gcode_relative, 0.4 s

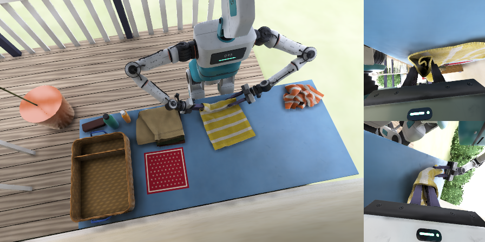R 301 -152 61, 4 87 -50, 2 50 87, 14. L 283 27 25, 2 -87 -49, 100 2 0, 36. Base. Camera 850 -400 1296, -37 6 -93, 22 98 -3

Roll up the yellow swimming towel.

T2 G91 G1 X-2.2 Y0.0 Z-0.4 A-0.1 B0.0 C0.1 S24.9
